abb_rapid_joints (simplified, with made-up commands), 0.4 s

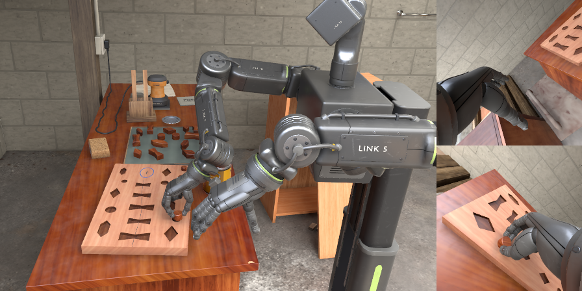R joints 100 1 -116 103 55 -71 112, 462 95 52, 0 0 -100, 100 6 0, 18, tips 13 24 104, 20 54 105, 6 54 105, -8 36 47, -18 35 43. L joints 46 127 -40 124 112 -50 9, 353 447 272, 0 0 -100, -100 0 0, 81, tips 13 10 103, 18 -89 104, 3 -90 105, -11 -90 102, -24 -88 86. Torso joints 789. Base. Camera 393 1040 720, -3 -90 -44, -100 1 4
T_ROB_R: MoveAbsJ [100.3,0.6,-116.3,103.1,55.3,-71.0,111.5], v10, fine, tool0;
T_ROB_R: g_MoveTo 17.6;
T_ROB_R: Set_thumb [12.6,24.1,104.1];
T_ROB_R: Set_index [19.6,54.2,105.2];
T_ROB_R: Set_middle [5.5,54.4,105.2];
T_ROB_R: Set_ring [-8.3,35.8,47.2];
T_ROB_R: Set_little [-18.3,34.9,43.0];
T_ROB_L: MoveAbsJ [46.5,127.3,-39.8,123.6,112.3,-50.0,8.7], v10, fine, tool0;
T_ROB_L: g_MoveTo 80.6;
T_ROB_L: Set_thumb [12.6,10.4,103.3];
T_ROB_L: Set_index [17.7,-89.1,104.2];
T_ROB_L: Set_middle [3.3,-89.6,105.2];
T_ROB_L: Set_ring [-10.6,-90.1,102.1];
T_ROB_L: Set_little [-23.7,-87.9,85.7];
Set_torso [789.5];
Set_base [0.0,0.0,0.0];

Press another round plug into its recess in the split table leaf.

T_ROB_R: MoveAbsJ [100.7,0.5,-117.7,102.6,55.2,-69.6,111.9], v20, fine, tool0;
T_ROB_R: g_MoveTo 2.9;
T_ROB_R: Set_thumb [13.0,33.7,101.7];
T_ROB_R: Set_index [19.2,50.2,103.7];
T_ROB_R: Set_middle [5.3,48.6,103.2];
T_ROB_R: Set_ring [-8.4,35.0,47.7];
T_ROB_R: Set_little [-18.0,34.4,43.2];
T_ROB_L: MoveAbsJ [46.5,127.3,-39.7,123.5,112.4,-50.1,8.7], v10, fine, tool0;
Set_torso [788.6];
Set_base [0.0,-0.1,0.0];
